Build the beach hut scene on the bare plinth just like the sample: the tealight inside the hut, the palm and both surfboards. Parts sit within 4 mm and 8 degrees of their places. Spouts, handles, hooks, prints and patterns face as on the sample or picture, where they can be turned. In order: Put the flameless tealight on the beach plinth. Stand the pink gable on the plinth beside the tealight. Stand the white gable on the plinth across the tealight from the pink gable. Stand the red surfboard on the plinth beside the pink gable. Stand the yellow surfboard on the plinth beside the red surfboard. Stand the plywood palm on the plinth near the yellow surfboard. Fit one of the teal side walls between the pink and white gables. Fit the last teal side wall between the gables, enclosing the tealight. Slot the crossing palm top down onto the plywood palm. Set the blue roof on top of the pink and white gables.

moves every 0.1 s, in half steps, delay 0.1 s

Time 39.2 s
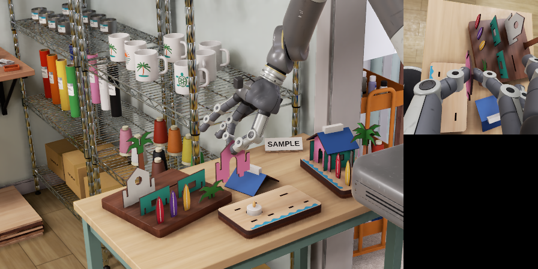C522 R521660621448583480450489586000t500489675i530595676m500509678r470595676e577528572

R556544449498506499500
R548556453500504497500
R532558471
R515552486500502500500
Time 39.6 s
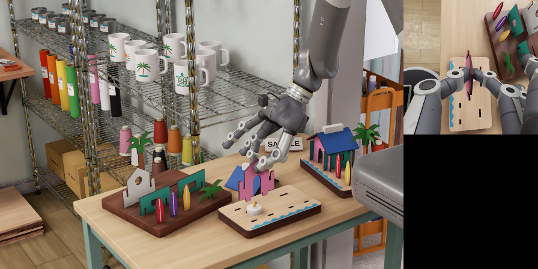C522 R531669612448583482453489588000t500489675i530595677m500509678r470595676e576529573

R506536495
R502520497
hold
hold
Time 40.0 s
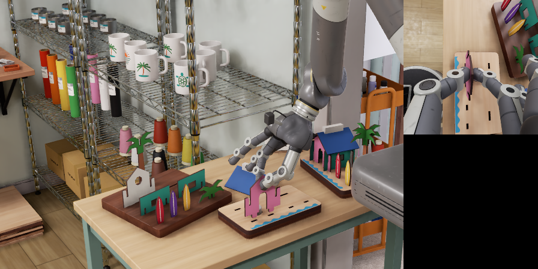C522 R532676610447583482454489588000t500489675i530595677m500509678r470595676e571532575

hold
hold
R500502500
R498506499503500500500
R500506497
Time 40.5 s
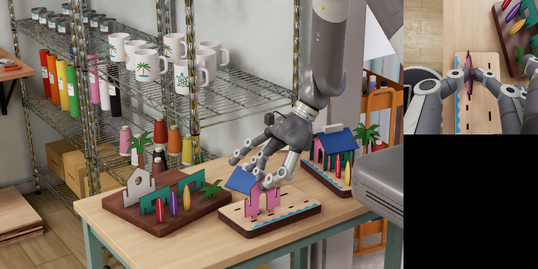C522 R532677610447583483454489588000t500489675i530595677m500509678r470595676e570532575

R501506498
R500506500
R499508502
R500508500
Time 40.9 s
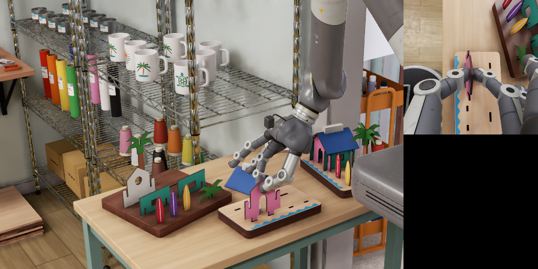C522 R532678610447583483454488588000t500489675i530595677m500509678r470595676e569533575

R503508500502500501500
R503510500
R500512500
R500512497
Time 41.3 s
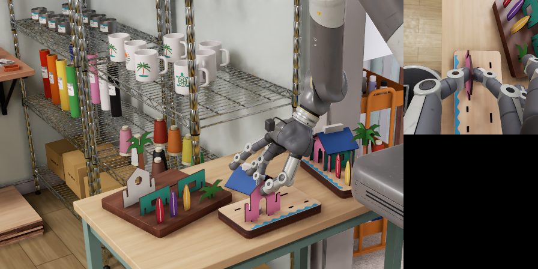C522 R532680610447583484454488588000t500489675i530595677m500509677r470595676e567535576

R500512497
R501510498
hold
hold
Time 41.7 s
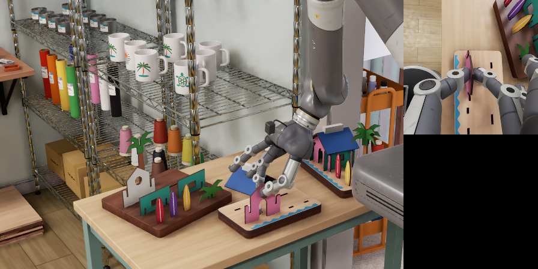C522 R532681610446583484454487588000t500489675i530595677m500509677r470595676e566535577

R500504500t500512495m500480491
R500502500t500500501m500499500
R500502500t500499500m500501500
R500500500t500497500m500502500
R500496500t500496499m500502499
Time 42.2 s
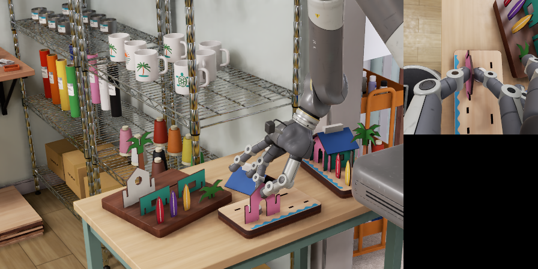C522 R532681610447583484454488588002t500487675i530595677m500512678r470595676e567535576

R500484500t500492500i500509496m500507500r500508496e511490488
R500462500t500492500i500517491m500507500r500518490
R497444500i500521487r500520488
R485430506502498497500i500518487r500518488
